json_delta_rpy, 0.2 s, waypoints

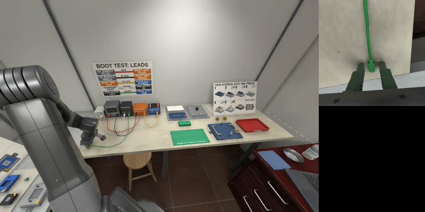R 516 -184 16, 36 19 -91, -46 89 0, 28. Base. Camera -122 -75 666, 42 -68 -60, -85 -53 0

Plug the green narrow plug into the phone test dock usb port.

{"arm": {"rotation": {"roll": 0.0, "pitch": -0.1, "yaw": -0.1}, "grip": 0.01}, "base": {"forward": -0.1, "left": 0.0, "turn_left": 0.0}}
